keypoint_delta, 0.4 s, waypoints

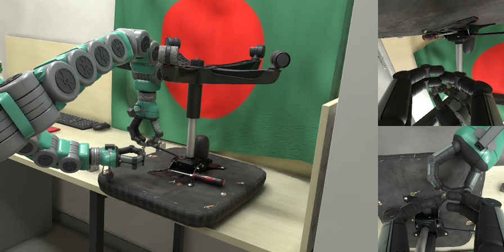R -118 401 1297, 0 100 0, -84 0 55, 17, tips 0 -18 129, 12 16 130, -12 16 130. L -114 441 1290, 98 -1 22, -21 -17 96, 0, tips 0 8 129, 12 -3 129, -12 -5 130. Camera 591, 2 25 97, 100 -7 0

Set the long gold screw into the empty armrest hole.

R500500500496500503504500498t500500499i500500500m500500500 L498500504500494498500506502t500498499i500500500m500502499
